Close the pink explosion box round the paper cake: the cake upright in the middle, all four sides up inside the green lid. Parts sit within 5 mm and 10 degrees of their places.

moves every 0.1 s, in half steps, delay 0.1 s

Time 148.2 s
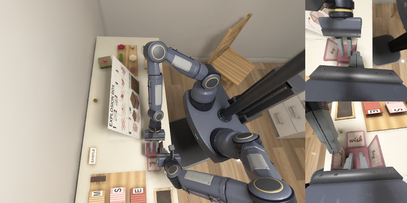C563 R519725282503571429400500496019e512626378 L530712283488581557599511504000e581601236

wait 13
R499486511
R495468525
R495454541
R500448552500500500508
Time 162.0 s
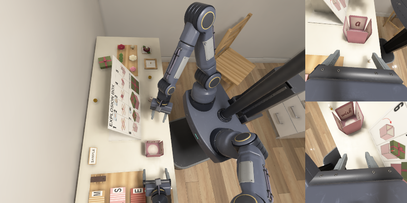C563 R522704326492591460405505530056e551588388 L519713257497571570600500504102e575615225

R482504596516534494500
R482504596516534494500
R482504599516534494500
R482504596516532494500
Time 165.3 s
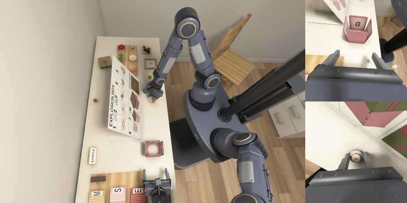C563 R514727368487598488433500574041e540594386 L519713257497571570600500504102e575615225

hold
hold
hold
hold
R502478496500494500500
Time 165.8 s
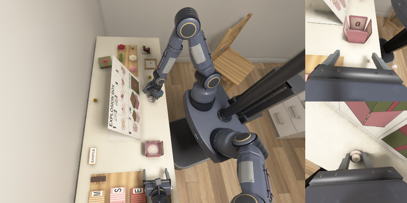C563 R515727368487598488433500574039e540594386 L519713257497571570600500504102e575615225

R502452490500488500500
R503426482500484500500
R504416471500480500500
R504426446500474500500
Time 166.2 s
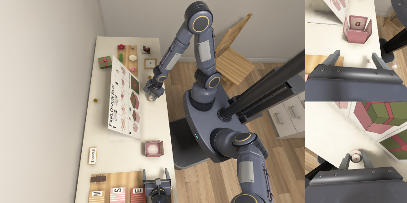C563 R515716365488598487426500567039e550588387 L519713257497571570600500504102e575615225

R505444425500470500500
R503466408500470500500
R504484402500472500500
R505494401500474500500
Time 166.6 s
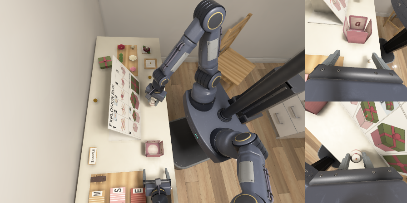C563 R515705348491598485413500550039e558584386 L519713257497571570600500504102e575615225

R508498401499476498500
R508500401499474498500e466514450
R506500398498474501500e466516448
R505500401498474501500
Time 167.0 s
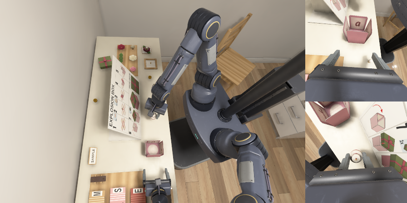C563 R516705326495599484405500532039e552586375 L519713257497571570600500504102e575615225

R505500401500474500500
R505500401500474500500
R505500401497474500500
R505500401497474500500
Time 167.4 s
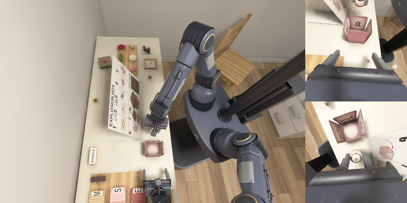C563 R517705305498599484401500513039e547589362 L519713257497571570600500504102e575615225

R505500407498476501500
R504498428500482500500
R504498452500488500500
R502498477498492501500
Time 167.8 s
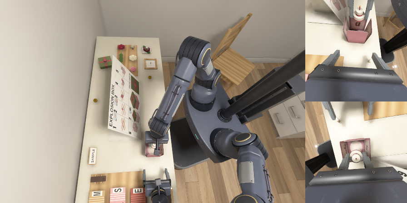C563 R518706286501599483400500498039e543595350 L519713257497571570600500504102e575615225

R500498494
hold
hold
R503500503
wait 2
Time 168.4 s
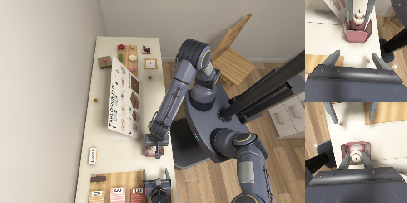C563 R518706284500599483400500495039e543596348 L519713257497571570600500504102e575615225

hold
R500520503
R500544503
R500562503e472532476
R501566502499502498500
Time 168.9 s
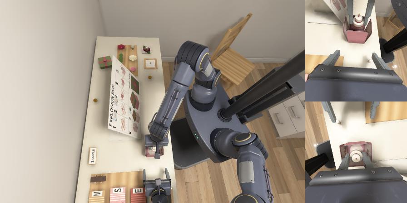C563 R518710285500599483400500495039e542598346 L519713257497571570600500504102e575615225

R501562502
R501554502
R500538503
R501522504
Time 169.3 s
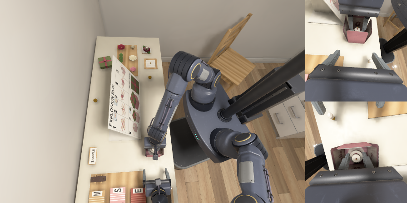C563 R518724284501598482400501496039e536605340 L519713257497571570600500504102e575615225

R501508502
R501502502500500500507
R501498502
hold
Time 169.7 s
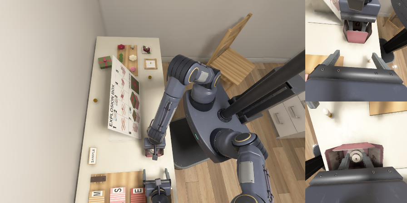C563 R518727285501598482400500496039e535607339 L519713257497571570600500504102e575615225

hold
hold
hold
R501472502
R501442502
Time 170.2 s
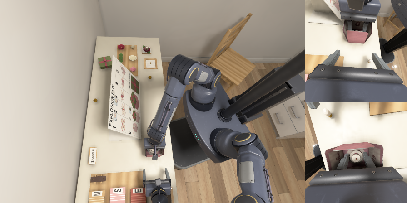C563 R518727285501598483400501496046e535606339 L519713257497571570600500504102e575615225

R501418502
R502410509
R499424535498506501500e525458557
R497450568497514503500e521460568
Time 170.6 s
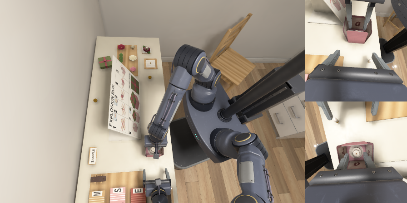C563 R518711285501598482400500496046e541598346 L519713257497571570600500504102e575615225

R494476595495518504500e521464574
R491492607495520504500e522470573
R491498610497522505500e521476571
R492498611497522505500e524478571
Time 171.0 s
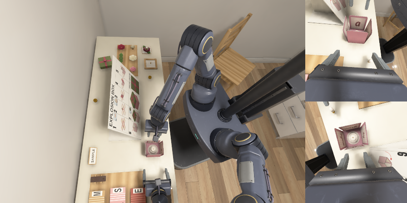C563 R516705303496598479400498508046e546590362 L519713257497571570600500504102e575615225

R494498613495522504500
R492500611495522504500
R492498611495522504500
R492498611495522504500
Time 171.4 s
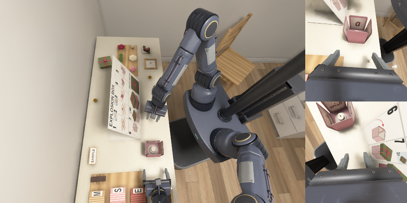C563 R514705327489597477403495525046e552586377 L519713257497571570600500504102e575615225

R492498611497522505500
R492498611497522505500
R492498611495522504500
R492498614495522504500
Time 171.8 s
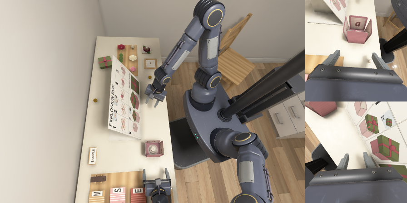C563 R512704350482595476409493541046e560584391 L519713257497571570600500504102e575615225

R492498611497522505500
R492498609497520505500
R491498613497522505500
R488498613495522507500
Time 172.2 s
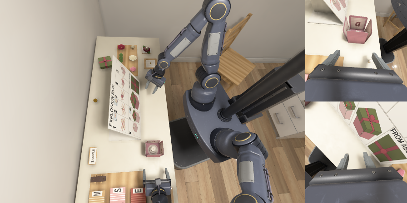C563 R511704374475594476417492555046e569584400 L519713257497571570600500504102e575615225

R487498611494522505500
R481498611495522504500
R476500607497524505500
R466500605495526507500
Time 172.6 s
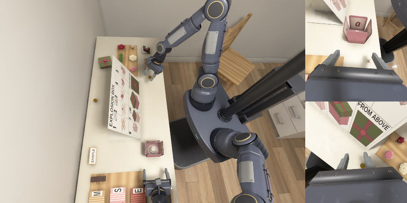C563 R507704399467592477428492569046e570585403 L519713257497571570600500504102e575615225

R455498601494526505500
R444498595494526505500
R432500584495528507500e458528528
R420500576495530507494e455532528
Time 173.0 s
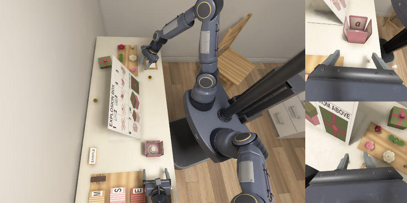C563 R497704420460589480443493582046e563589408 L519713257497571570600500504102e575615225

R410498561495528507500
R400498546495526507500
R391498529495526507500
R389500518495524507500
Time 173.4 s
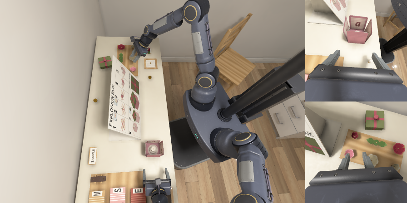C563 R478704435452587486461494592040e552597413 L519713257497571570600500504102e575615225

R387500509495524507500
R390498507495522507500 L501500502501500502500
R389498505495522507500 L502510514
R389500505497522505500 L502524527503500500500
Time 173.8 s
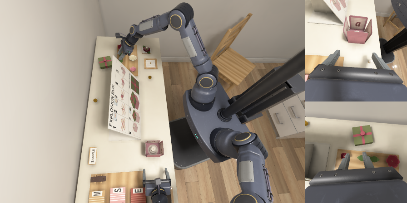C563 R454704438447584491478497598040e538606411 L519713258497571570600500504102e575615225

R390506504497522505500 L501532538506500500500
R403514503497520505500 L501536541508500501500
R443526501498512504500 L501530536
R477534498 L501524528503500500500
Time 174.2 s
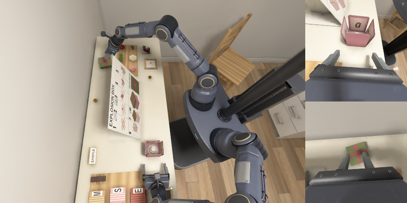C563 R431707440443582497494500600040e523619407 L519720265497568573600500504102e572620225

R499522498 L502510514503500500500
R502508499 L501504504
hold
L502498499
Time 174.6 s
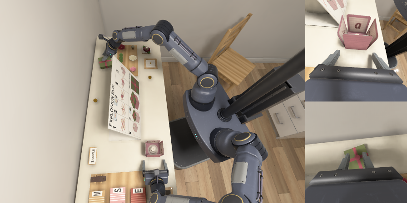C563 R428712440443582498495500600040e521624407 L519723269497567574600500504102e570623224

hold
hold
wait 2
R503496497 L503500497
hold
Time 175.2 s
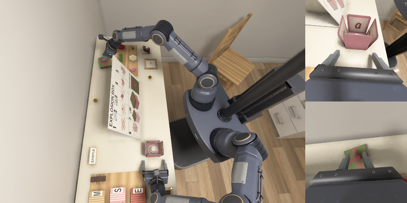C563 R428712440443582498495500600040e521624407 L518723269497567574600500504102e570623224

R503496497
L502498499
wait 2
R500516503500500500490
R496534508
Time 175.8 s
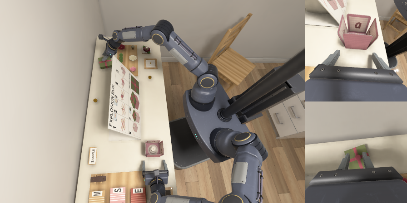C563 R428712439443582498495500600040e521624407 L519723269497567574600500504102e570623224

R497538505
R501532502498502501500
R503516500
R503504500500500500500
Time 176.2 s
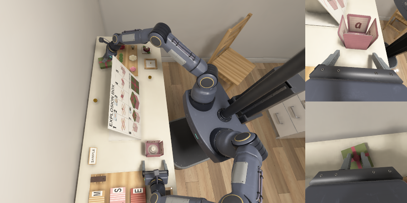C563 R427719440443582497496500600030e519629408 L518723269497567574600500504102e570623224

hold
hold
R502498499500500500497 L501504517
R502498499500500500496 L500510534
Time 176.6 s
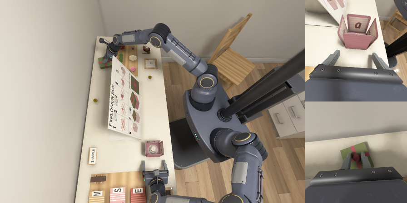C563 R427720441443582497496500600030e519630409 L519723269497567574600500504102e570623224

L499510545
L499508548
L501506538
R504496499500500500497 L502506524
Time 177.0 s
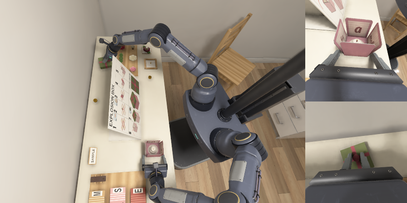C563 R427720441443582497496500600026e519630409 L518725277497567574600500504102e567623227

L502504512
R502496499500500500497
hold
hold
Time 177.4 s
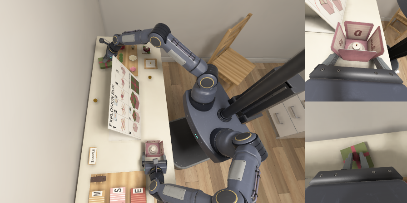C563 R427720440443582497496501600021e519630408 L518726280497567574600500504102e566624227

hold
R508474494 L501502502498500501497
R511446485 L501500502
R516418479
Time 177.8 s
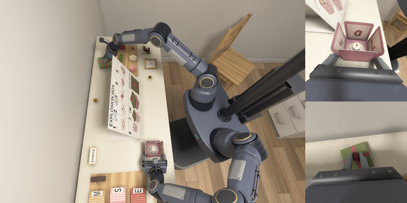C563 R428716440443582497496500600021e519628408 L518726281497567574600500504102e566624228

R526408475500498500500
R553414476500494500500 L503500500501500502497
R579440482500490500500
R597466491500484500500 L502500499500500500497
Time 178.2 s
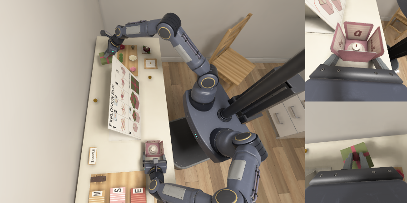C563 R436699435443582496493500600021e527613404 L518726281497567574600500503096e566624228

R610486496500482500500
R608498498499482498500 L500500500500498500497
R611500498499482498500
R611498498500482500500 L502500499500500500497
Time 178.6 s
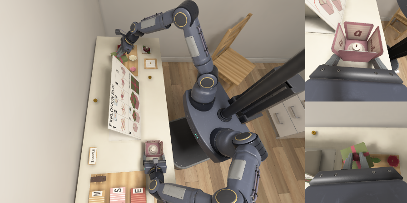C563 R459696434444582489481500598021e543600409 L518726281497567574600500504090e565624228

R611498498500482500500
R610498491499480498500 L502500499498500501497
R611498479499478498500
R606498465500478500500 L503500500500500500497
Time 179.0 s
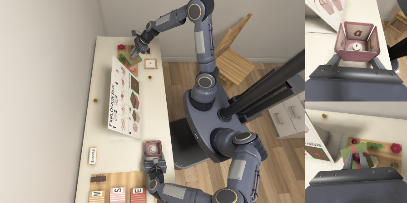C563 R482696432446582481467500594021e557593411 L518726281497567574600500504084e565624228

R599500450500476500500
R591500434499476498500 L502500499500500500497
R577500421499476498500
R564500409500476500500
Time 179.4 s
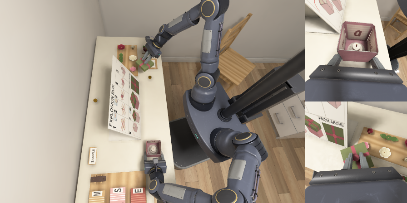C563 R503696420450582472451500587021e569587407 L518726281497567574600500504081e565624228

R551500402500476500500
R539500394500476500500
R529500392499478498500
R520498391499480498500
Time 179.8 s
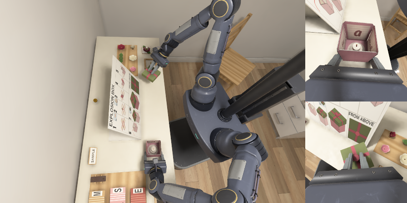C563 R512696399455582464437500578021e577583402 L518726281497567574600500504081e565624228

R513498389500482500500
R508500389500482500500
R508500391500482500500
R506500390500482500500
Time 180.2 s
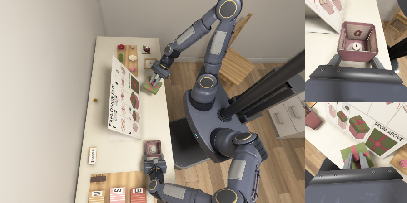C563 R514696375461582458427500568021e581582401 L518726281497567574600500504081e565624228

R506498390500482500500
R505498388497482500500
R505498388497482500500
R506500393500482500500
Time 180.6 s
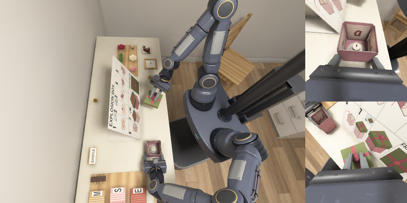C563 R515697351467582453418501558021e574584402 L518726281497567574600500504081e565624228

R506498390500482500500
R505496391498482501500
R505498391498482501500
R506498390498484501500
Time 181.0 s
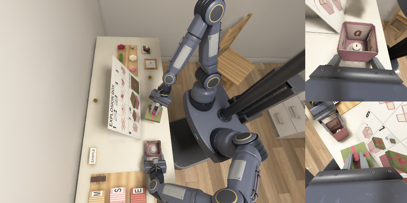C563 R516697328474582449411500546021e561585396 L518726281497567574600500504081e565624228

R506498387500482500500
R506496390500482500500
R506498390498482501500
R506498393498482501500
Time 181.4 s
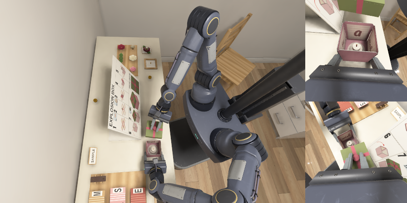C563 R517697304481582447406500534021e552586378 L518726281497567574600500504081e565624228

R505498401500484500500
R505502425499488498500
R505508454497492500500
R502506480498496501500
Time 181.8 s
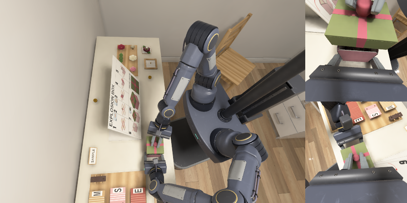C563 R518698284487582445403501524021e549588361 L518726280497567574600500504081e565624228

hold
hold
hold
hold
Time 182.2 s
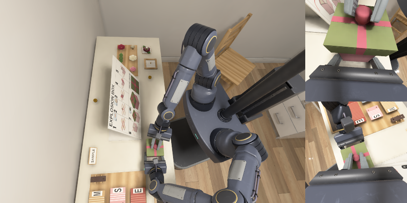C563 R518699283487582444403500523021e548589359 L518726280497567574600500504081e565624228

hold
R503500503
R501500504
hold
hold
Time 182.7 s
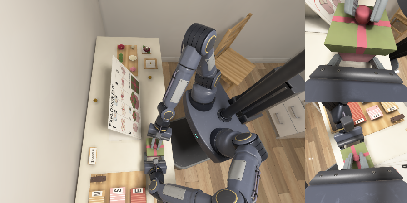C563 R518699283487582444403500523021e548590360 L518726280497567574600500504081e565624228

hold
R498506501
R498516501
R498524501
R501528502
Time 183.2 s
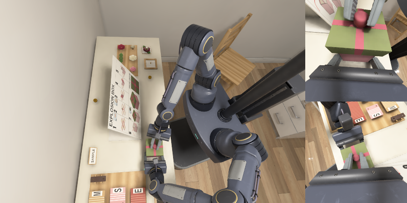C563 R517701283487582444403500523021e546591360 L518726280497567574600500504081e565624228

R501524502
R501518502
R501508502
hold
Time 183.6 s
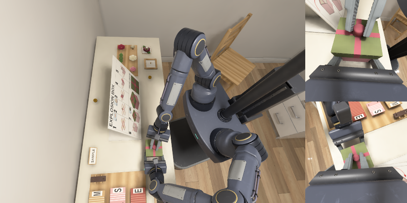C563 R517706283487582444403500523021e540594360 L518726280497567574600500504081e566624228

hold
R501502502500500500523 L501500502500500500524
L501498502
hold
hold
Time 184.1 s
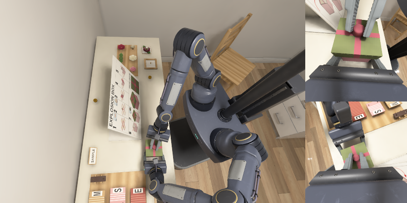C563 R517706283487582444403500523021e540595360 L518726280497567574600500504093e565624228

hold
R501498502
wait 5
L501498504
hold
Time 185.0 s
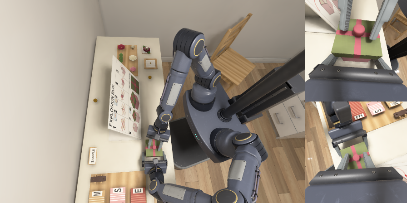C563 R517706283487582444403500523044e540595360 L518726280497567574600500504105e565624228

hold
hold
R504476507 L503496479
R506456519 L503490458
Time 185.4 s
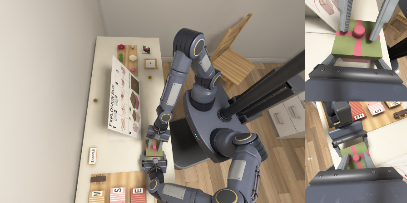C563 R517706283487582444403500523044e540595360 L518726281497567574600500504105e565623228

R507446542 L505478441
R503450568e541468567 L504468434498500501500
R503460587 L504454434494500500500
R501474591 L503444442492500499500
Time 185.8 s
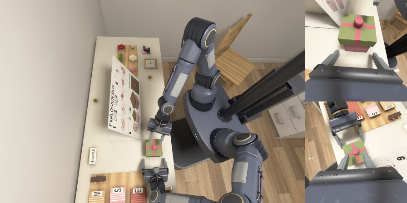C563 R518696292487582444403500523044e549587369 L518722269497567574600500504105e570621225

R501486572 L502450456
R501492551 L503464469496500501500
R501496526 L501482483497500500500
hold
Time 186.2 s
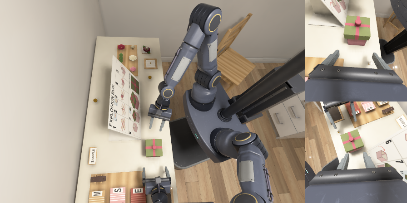C563 R518692307487582444403500523044e555585382 L519712259497571571600501504105e575615226

R501498502 L501498502
hold
hold
hold
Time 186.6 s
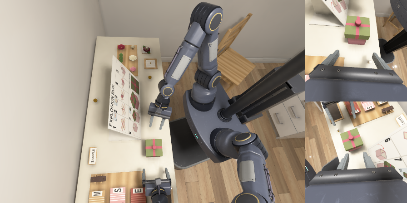C563 R518692308487582444403500523044e556585383 L519711258497571570600500504105e575614226

hold
hold
hold
hold
